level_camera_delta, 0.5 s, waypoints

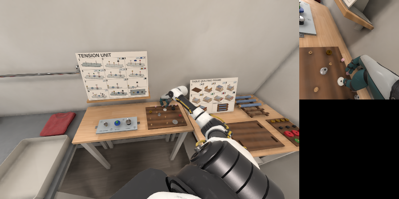R 132 614 602, 0 100 -1, -73 0 68, 22, tips 15 28 125, 24 65 126, 6 65 125, -10 40 66, -21 39 60. Base. Head -37 41. Camera 1483, 1 67 74, 100 -1 0

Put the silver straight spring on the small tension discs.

R499498499500500500499t500500500i500501500m500499500r500500500l500500500 B495461504
